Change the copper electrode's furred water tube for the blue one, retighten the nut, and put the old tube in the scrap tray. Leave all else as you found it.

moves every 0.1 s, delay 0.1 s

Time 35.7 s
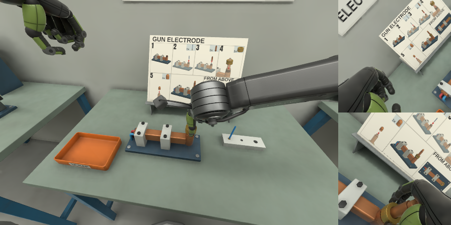C541 R520584326501600500492500600031t516524624i524570625m506571625r490543556l478542551e597517284 L440523331500600500462500407009t517470606i518436608m507456574r490460566l479461560e384525279 E509541

R501500500500474501500t500515496i499493498m500493498
R501500500500488501500t500505499i499497499m500497499
R501500499500498501500t500499500i500501500m500501500
R501500499500509500500t500497500i500503500m500503500
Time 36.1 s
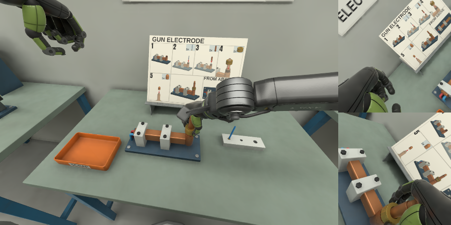C541 R520584326500600501460500592033t516523624i524571625m506571625r490543556l478542551e603520283 L440523331500600500462500407009t517470606i518436608m507456574r490460566l479461560e384525279 E509541

R501500499500519500500t500496500i500505500m500505500
R501499499500534500500t499493500i500507500m500507500r500498504l501498503e472482509
R501498499500548500500t499495500i500504500m500504500r500499504l500499503
R500498499501555500500r500498507l501498505
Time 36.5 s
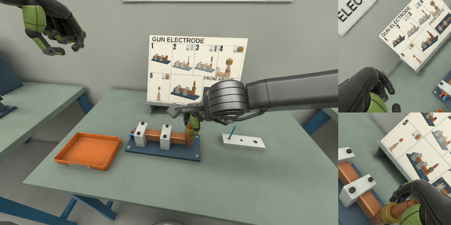C541 R520584326500600500497500600045t516517624i524577625m506578625r490542558l478541553e591514286 L440523331500600500462500407009t517470606i518436608m507456574r490460566l479461560e384525279 E509541

R500498499501556500500r500500504l500499503e446486516
R500498499500556500500r500500503
R501498499500556500500m500500501r500500502l500500502
R501499498500556499500r500499503
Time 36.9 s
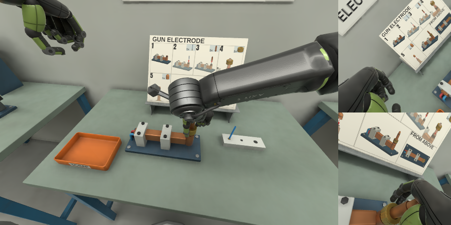C541 R520584326499600501572500570047t515515624i524578625m506578625r490541563l478540556e571511292 L440523331500600500462500407009t517470606i518436608m507456574r490460566l479461560e384525279 E509541

R501499498500556499500r500500502e463507510
R500499499500555500500r500500501l501500502e474517512
R500499499500555501500r500500501e488532518
R501500499500555501500
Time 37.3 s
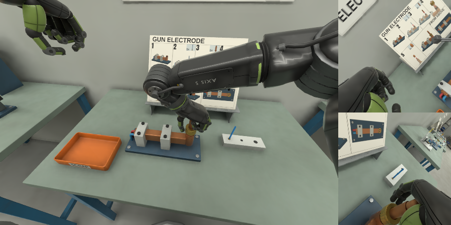C541 R520583326500600501600500493047t515515624i524578625m506578626r490541566l479540559e561519298 L440523331500600500462500407009t517470606i518436608m507456574r490460566l479461560e384525279 E509541

R502500499500555500500
R500500499500555500500
R500499499500555500500
R501499499500555500500e515505500
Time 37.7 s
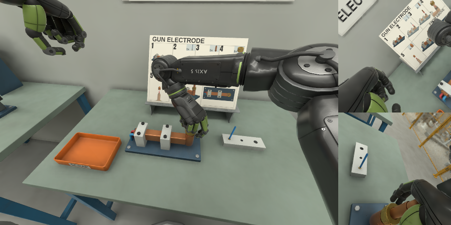C541 R520584326500600500562500421047t515515624i524578625m506578626r490540566l479540560e561526301 L440523331500600500462500407009t517470606i518436608m507456574r490460566l479461560e384525279 E509541

R502499499500555500500t500504501i500496501m500496500
R502499499501555501500t501510499i499496500m500494499r500500499l500500499
R502499499501553501500t500504500m500497499r500500499l500499500
R502499499500541501500t500512498i499494499m500493498r500500499l500500499
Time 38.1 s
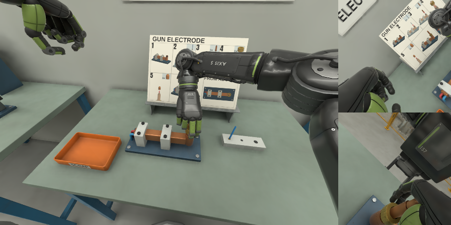C541 R520584326500600501484501401038t516521624i524574625m506574625r490540566l479539559e574525299 L440523331500600500462500407009t517470606i518436608m507456574r490460566l479461560e384525279 E509541

R501499499500526501500t499498500i500496500m500496500r500500501l500500501
R500499498500512500500m500500501
R500499498501501500500t502513498i500496500m499495499r500500499l500500499
R501499499501491500500t504531491i499489498m499488496r500500497l501500497
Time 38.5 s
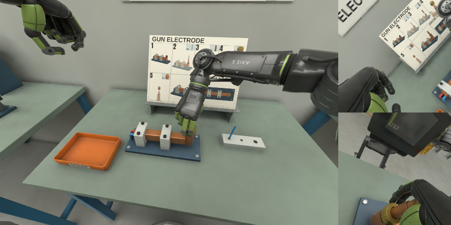C541 R520584326501600500452500412036t514520624i524571625m506571625r490540566l478539560e579524297 L440523331500600500462500407009t517470606i518436608m507456574r490460566l479461560e384525279 E509541

R501499499500481500500t505541484i498482494m499482492
R501499498500466500500t504536486m500484493r500500497l501501497e472502508
R501498498500451500500t503534487i498481494m500483494r500500497
R501498498500445500500t503530489i498483495m500485495r500500497l500500498
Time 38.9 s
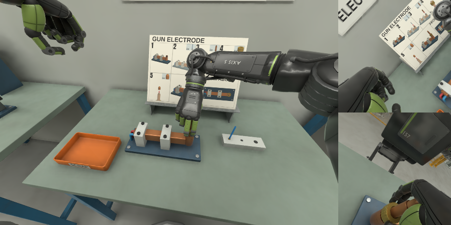C541 R520584326500600501489501401031t515525624i524570625m506570624r490540562l479540556e568525300 L440523331500600500462500407009t517470606i518436608m507456574r490460566l479461560e384525279 E509541

R501498498500445500500t502526492i499487497m500488496r500500497l500500498
R501498498500445499500t501522494i499489498m500490497l500500498e477493499
R502498498500444499500t501518496i499491499m500492498r500501497l500501498
R502498498500444499500t500514497i499493499m500494499l500501498
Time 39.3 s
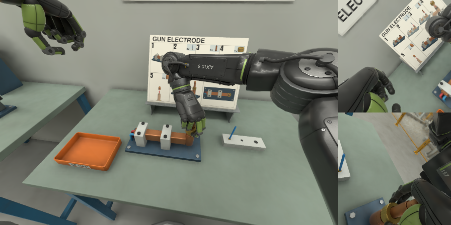C541 R520584326500600500566501425031t515524624i524570625m506570625r490540559l479540553e560524300 L440523331500600500462500407009t517470606i518436608m507456574r490460566l479461560e384525279 E509541

R502498498500444500500t500512498i499495499m500496499r500501498l500501498
R501498499500444500500t500509498i499496499m500497499r500501498e502473486
R501498499500445500500t500508498i499497499m500498499e505466482
R502498498500445500500r499502499
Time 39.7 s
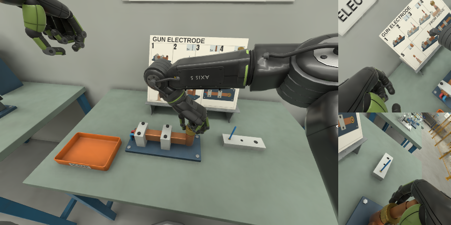C541 R520583326500600501600500499033t514522624i524570626m506570625r490542556l478541551e561514295 L440523331500600500462500407009t517470606i518436608m507456574r490460566l479461560e384525279 E509541

R502498499500445500500t499511498i500494499m500496499
R502498499500445500500t499517496i499491498m500494498r500501500
R502498499500445500500t500523494i499489497m500491497
R501498499500445500500t500522494
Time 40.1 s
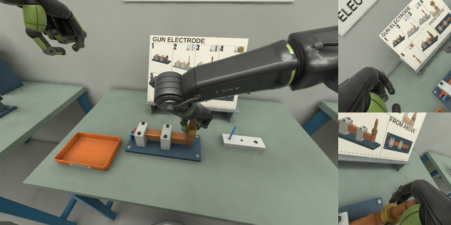C541 R520583326500600500568500574032t515523624i524570625m506569625r490543556l478541551e577511291 L440523331500600500462500407009t517470606i518436608m507456574r490460566l479461560e384525279 E509541

R501498499500445501500
R501498499500445501500t500520495
R501499499500447501500
R501498499500460501500t501519496m500492498
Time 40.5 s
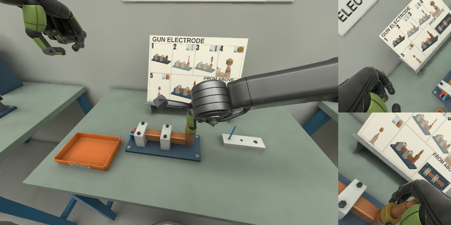C541 R520583326501600501492500600031t514523624i524570625m506570625r490543556l478541551e598519285 L440523331500600500462500407009t517470606i518436608m507456574r490460566l479461560e384525279 E509541

R501498499500474501500t501518496i499490498
R501499500500488501500
Rt501515496i499493498m500493497
R501499499499500501500t501513497i498494499m500494498
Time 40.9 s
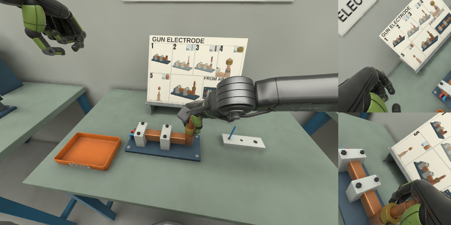C541 R520583326501600501459499591032t513523624i524570625m506570625r490543556l478541551e603522283 L440523331500600500462500407009t517470606i518436608m507456574r490460566l479461560e384525279 E509541

Rt501512498m500495499
Rt502513497i499493498m500494498
Rt501510498i499494499m500495499
R501500499t500503499i500498499m500498499
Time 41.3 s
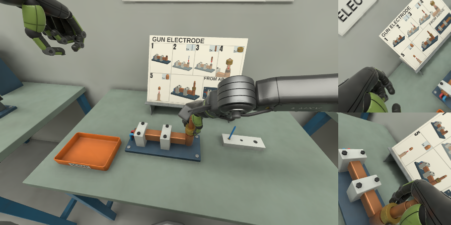C541 R520583326500600500459500591032t514523624i524571625m506570625r490543556l478541551e604523283 L440523331500600500462500407009t517470606i518436608m507456574r490460566l479461560e384525279 E509541

R501501499t500499500i500501500m500501500
Rt500497500i500503500m500503500
Rt500496500i500505500m500505500
R501498499500504500500
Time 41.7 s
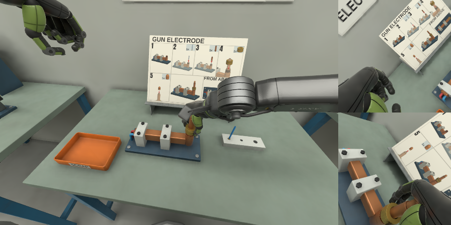C541 R520583326500600500459500591037t513521624i524573625m506572625r490543556l478541551e604523283 L440523331500600500462500407009t517470606i518436608m507456574r490460566l479461560e384525279 E509541

R501494499501509500500i500502500r500499502l500499501
R501490498501516500500t501499500r500497504l500499503e488486501
R501487498500524500500t502506500i500495500m500495500r500498509l501498508e481480502
R500485498500527500500r500499508e477479503
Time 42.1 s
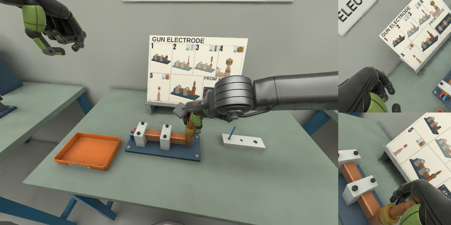C541 R520581326500600501477499597042t514518624i524576625m506575625r490541559l478540553e599517284 L440523331500600500462500407009t517470606i518436608m507456574r490460566l479461560e384525279 E509541

R500485499500526500500i500495500m500495500
R501489499500519500500t500504500i500495500m500496500
R501493499500512500500i500499500m500498500
R501496499500506500500t500503500i500496500m500496500
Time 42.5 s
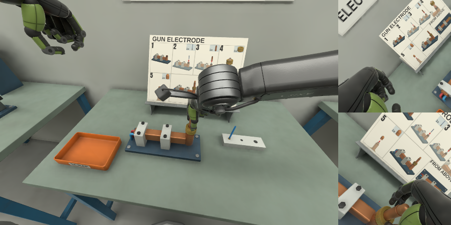C541 R520575326500600501510499600029t515525624i524569625m506569625r490540566l479539559e592512285 L440523331500600500462500407009t517470606i518436608m507456574r490460566l479461560e384525279 E509541

Rt500504500i500495500m500495500
Rt500504500m500495500
Rt500504500i500495500m500495500
R501499499t500504500i500495500m500495500
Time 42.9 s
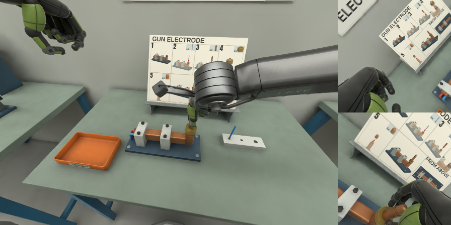C541 R520575326500600500513500599019t515529624i524564625m506563625r490540566l479539559e591511285 L440523331500600500462500407009t517470606i518436608m507456574r490460566l479461560e384525279 E509541

Rt500504500i500495500m500495500
Rt500499500i500499500m500494500
Rt500505499i499498499m500498499
Rt501511496i499495498m500497497r500500497l500500498
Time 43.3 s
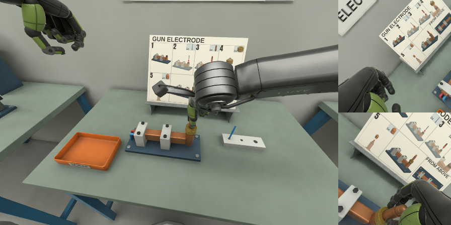C541 R520575326500600500513500599015t515530625i524561626m507559626r490540566l479539559e591511285 L440523331500600500462500407009t517470606i518436608m507456574r490460566l479461560e384525279 E509541

hold
Rt501510497r500500497l501500497
Ri499494499m499495499r500500497
Rr500500497l501501498
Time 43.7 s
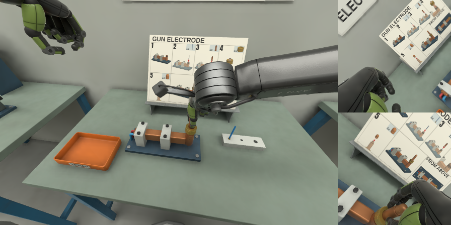C541 R520575326500600500513500599013t515532624i524561625m507560625r490540563l479539557e591511285 L440523331500600500462500407009t517470606i518436608m507456574r490460566l479461560e384525279 E509541

Rr500500497l500500498
R501498499
R501494499t501510498i498494498r500501497l500500498
R501489499
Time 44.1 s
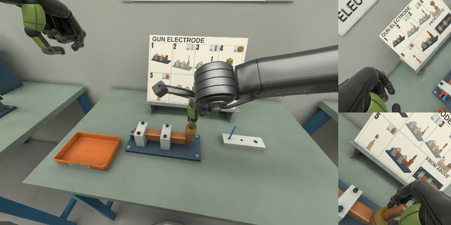C541 R520575326500600500513500599012t515532624i524560626m506559625r490540560l479539554e591511284 L440523331500600500462500407009t517470606i518436608m507456574r490460566l479461560e384525279 E509541

R501484499t501511497m500496498r500501498l500501498
R501480498t501512496i499493497r499501498
R500472498t501513496i499492497m500495497l500501499
R500466499t501514496r499501499l500501499
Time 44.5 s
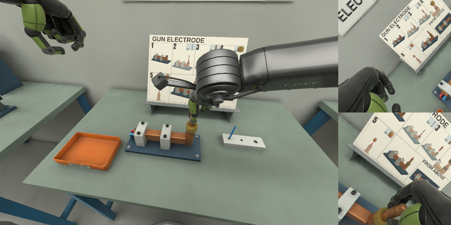C541 R520568326500600500513500599012t515533624i524561626m506559625r490542557l479540552e591508282 L440523331500600500462500407009t517470606i518436608m507456574r490460566l479461560e384525279 E509541

R501462499r500501499l500501499
R504463498t501513496e500487488
R516471495e512492485
R531482492e525501482
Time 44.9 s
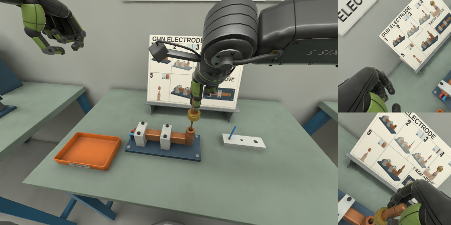C541 R521553326500600501513499599011t515533624i524560625m506558625r490543556l478541551e594504277 L440523331500600500462500407009t517470606i518436608m507456574r490460566l479461560e384525279 E509541

R545493490e537510477
R551499489e541515474
R552501489e541519471
R551501489e538521469 L501499498
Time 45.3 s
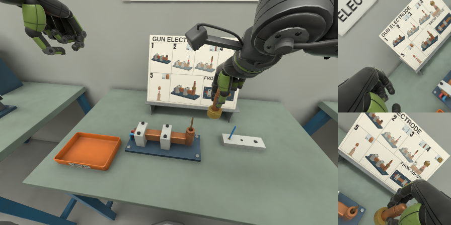C541 R540551322500600501513499599011t515533624i524560625m506558625r490543556l478541551e610510266 L440523331500600500462500407009t517470606i518436608m507456574r490460566l479461560e384525279 E509541

R552501489e536524467 L504502498
R552500489e533526466 L510504498
R552501488e529528465 L521510498
R552501488e526529464 L530515497501500500500
